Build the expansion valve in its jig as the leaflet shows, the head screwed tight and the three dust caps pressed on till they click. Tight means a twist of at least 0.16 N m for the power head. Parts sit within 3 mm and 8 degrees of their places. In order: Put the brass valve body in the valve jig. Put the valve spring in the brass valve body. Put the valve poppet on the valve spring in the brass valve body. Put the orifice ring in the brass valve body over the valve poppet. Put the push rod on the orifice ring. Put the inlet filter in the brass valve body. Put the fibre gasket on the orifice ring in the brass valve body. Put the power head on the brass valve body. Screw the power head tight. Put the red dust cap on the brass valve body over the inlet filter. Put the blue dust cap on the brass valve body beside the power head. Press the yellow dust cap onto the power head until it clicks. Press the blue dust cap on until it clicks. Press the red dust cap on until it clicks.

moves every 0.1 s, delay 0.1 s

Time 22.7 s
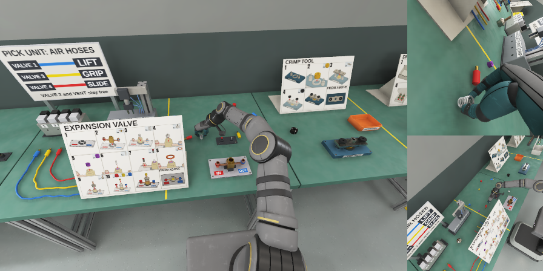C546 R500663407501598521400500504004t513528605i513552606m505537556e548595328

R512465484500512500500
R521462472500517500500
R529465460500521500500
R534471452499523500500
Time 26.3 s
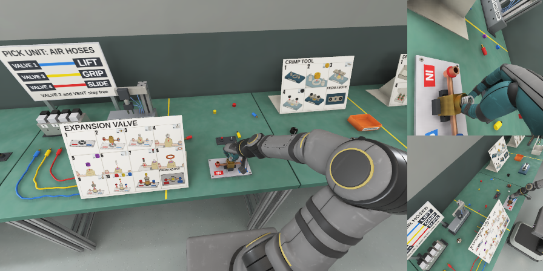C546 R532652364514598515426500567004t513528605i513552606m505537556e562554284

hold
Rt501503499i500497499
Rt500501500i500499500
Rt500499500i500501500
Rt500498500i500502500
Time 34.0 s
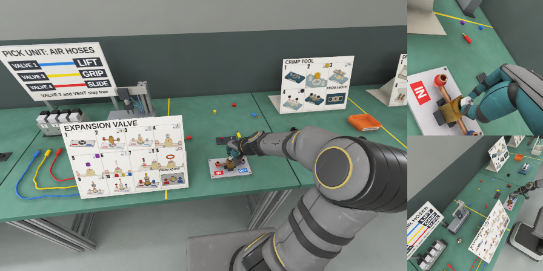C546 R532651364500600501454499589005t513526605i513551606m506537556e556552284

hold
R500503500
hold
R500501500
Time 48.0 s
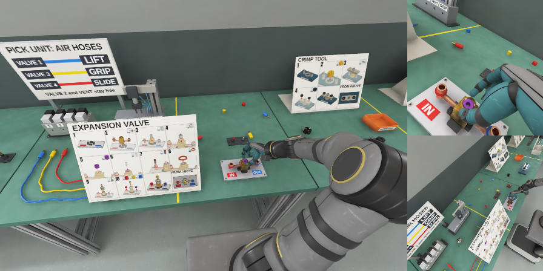C546 R545647358461591488470500595013t513521604i513558605m505536562e562553282

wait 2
R500495500
R500490502t500502500i500497500
R502488511501501497500i500498500
R505491523502503494500t500505499i500494499m500500498
R508496540503505489500t500503500i500497500m500501500
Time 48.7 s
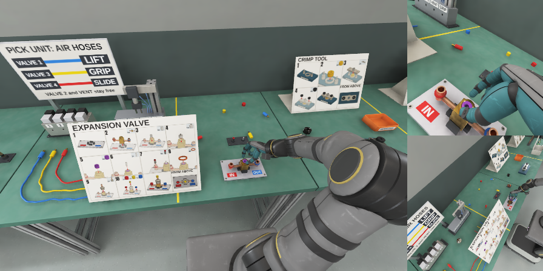C546 R546644359462592488470500595010t513523604i513556605m505536562e560553282

R511500554504507485500i500496499
R513504565505508481500t500499500i499500500m500500501
R513507569505509479500t500501500i500498500
R513511570505509478500t500504499i500496499m500500498
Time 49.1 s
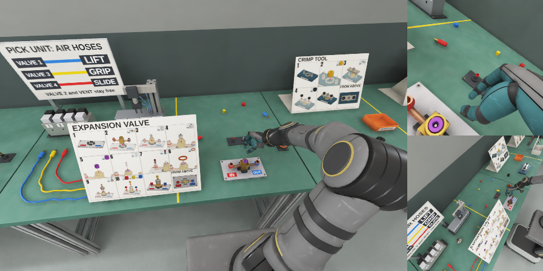C546 R549645375476597493476501597007t513525604i513552605m505537562e561556291

R512515567505509479500t499500500i500499500m500500501
R509518554504507483500i500502501m500500501
R507519539503505488500
R504514523i500502500
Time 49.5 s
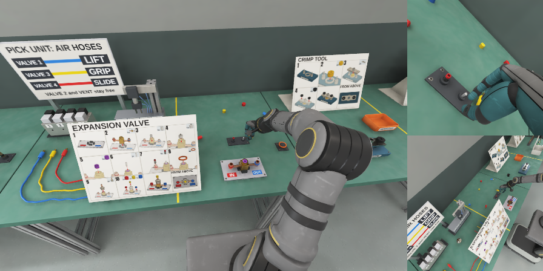C546 R553649394495600498485501599006t512526604i513552605m505537562e555562304

hold
hold
R501501501501500499500
hold
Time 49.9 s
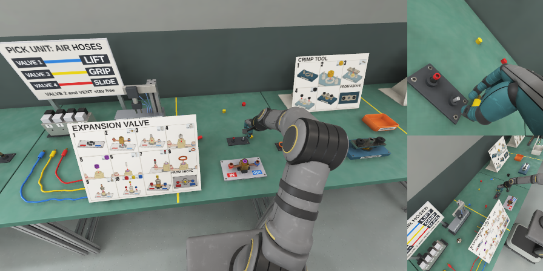C546 R554652398499600500487500599007t512525604i513553605m505537563e554564306

hold
hold
R494504502
R489509503
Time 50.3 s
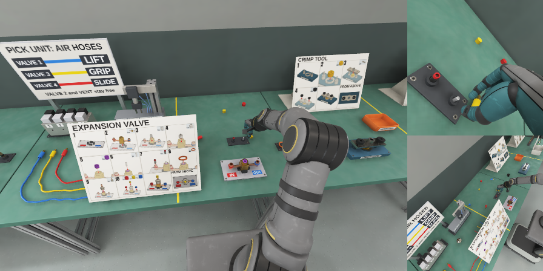C546 R554652398500600500486500599007t512525604i513553605m505537563e554564307

R489515503
R493517502
R497514500
hold
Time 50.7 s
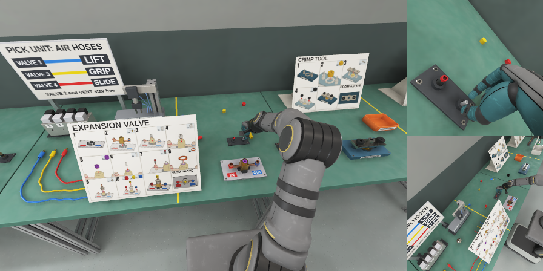C546 R551657399500600500486500599007t512525604i513553605m505537563e554566309

hold
Rt501502500i500498500
Rt500504500i500496500
hold
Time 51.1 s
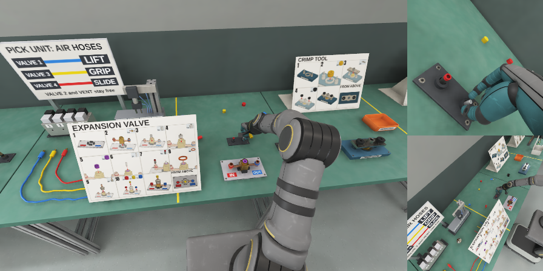C546 R551658399500600500486500599004t513527604i513551605m505537563e554566309

Rt500503500i500496500
Rt500503500i500496500
Rt500503500i500496500
Rt500503500i501495500
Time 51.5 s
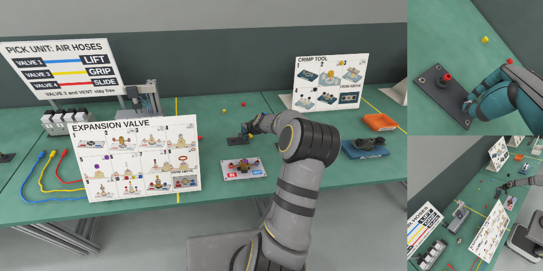C546 R551658399500600500486500599000t513530604i513547606m505537563e554566309

Rt501500500i500499500
Rt500501500i500498499m500500499
Rm500500498
hold
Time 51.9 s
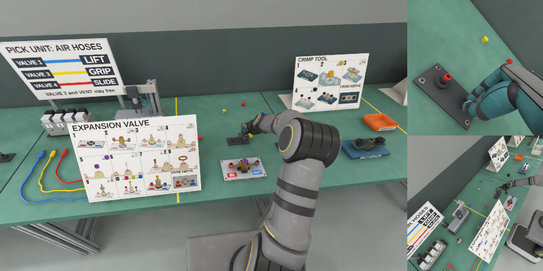C546 R551658399500600500486500599000t513530605i514546606m505537562e554566309

hold
R500493500m500500499
R500486500
R500476496500497500500
R499468489501492500500t500503499i500497499
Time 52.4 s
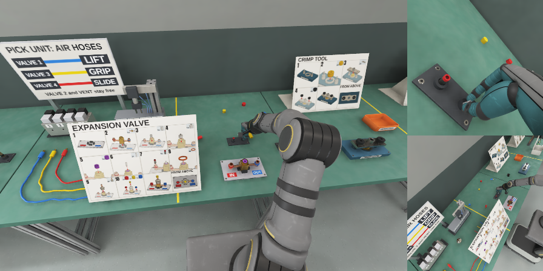C546 R551656399500600500486500599000t513530605i514546605m505537560e553565308

R496463473502485500500
R493461455503480500500
R491467439503476501500
R489475429503474501500
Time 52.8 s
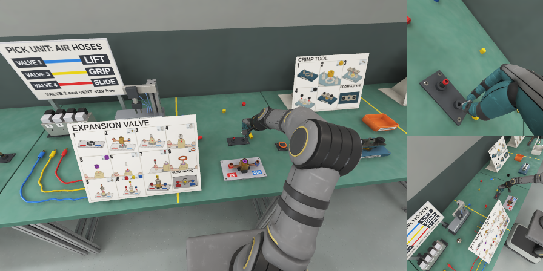C546 R550645390499600502472498596000t513530604i514546605m505537560e557557295

R488486424502473501500
R488494425502474502500
R490501436501479502500
R492506451501485502500
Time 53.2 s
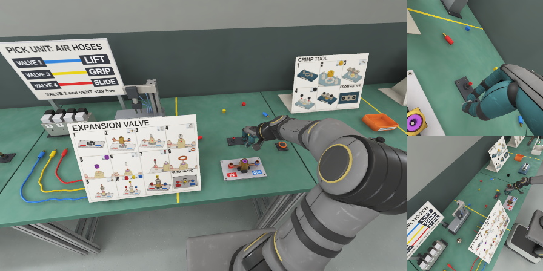C546 R547640368498600505448494585000t512530604i514546605m505537560e555551279

R495506469500491501500
R497505484
hold
hold
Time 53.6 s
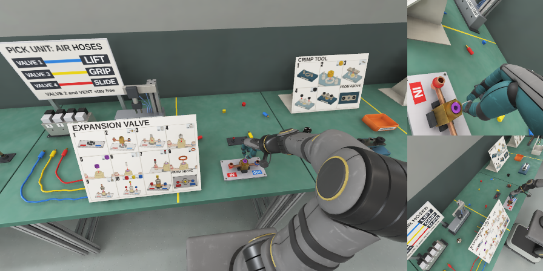C546 R545641358496600506439493579000t512530604i514546605m505537560e551549276

hold
hold
R500502500
R501503499
R501504499
